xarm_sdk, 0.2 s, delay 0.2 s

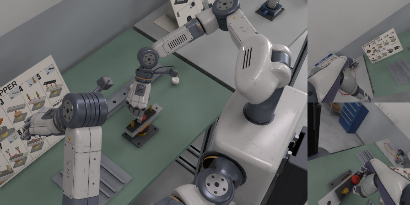R 458 -138 111, 0 0 -100, -25 97 0, 21, tips 15 21 124, 15 72 126, 6 43 74, -10 41 66, -22 39 59. L 432 340 548, 0 0 -100, -100 0 0, 96, tips 15 12 123, 21 -106 124, 4 -106 125, -13 -107 122, -28 -104 102. Base. Camera -26 794 1435, 27 -58 -76, -87 -49 6
right.set_servo_cartesian([458.1, -137.6, 110.9, -179.8, -0.2, -165.5])
right.set_gripper_position(189)
right.move_thumb(14.6, 21.2, 124.5)
right.move_index(15.3, 71.9, 125.7)
right.move_middle(6.2, 43.4, 74.1)
right.move_ring(-10.2, 40.5, 66.1)
right.move_little(-21.7, 39.4, 59.3)
left.set_servo_cartesian([432.0, 340.4, 547.9, -180.0, 0.0, -90.0])
left.set_gripper_position(850)
left.move_thumb(15.0, 12.0, 123.1)
left.move_index(21.1, -105.7, 124.2)
left.move_middle(4.0, -106.2, 125.3)
left.move_ring(-12.5, -106.9, 121.5)
left.move_little(-28.1, -104.4, 102.2)
base.move(0.0, 0.0, 0.0)

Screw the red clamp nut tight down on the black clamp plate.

right.set_servo_cartesian([458.4, -136.5, 108.6, -180.0, -0.4, -112.3])
right.move_thumb(14.7, 21.3, 124.5)
right.move_index(15.2, 71.5, 125.7)
right.move_middle(6.0, 43.6, 73.9)
right.move_ring(-10.3, 40.6, 65.9)
right.move_little(-21.4, 39.4, 59.0)
left.set_servo_cartesian([432.2, 341.3, 547.7, -180.0, 0.0, -90.0])
base.move(0.0, -0.1, 0.0)
